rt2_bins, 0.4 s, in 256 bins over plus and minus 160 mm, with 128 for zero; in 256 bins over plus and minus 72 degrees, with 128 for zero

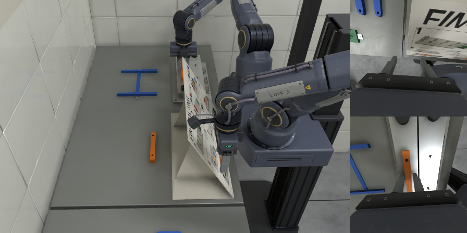R 330 -302 938, 0 0 -100, -100 0 0, 24. L 252 327 1044, 0 0 -100, 0 -100 0, 65. Base. Camera 405 976 1759, -2 -76 -65, -100 3 0

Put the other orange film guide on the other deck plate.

0 129 129 139 128 128 131 185 128 128 128 128 128 128 105 128 128 128
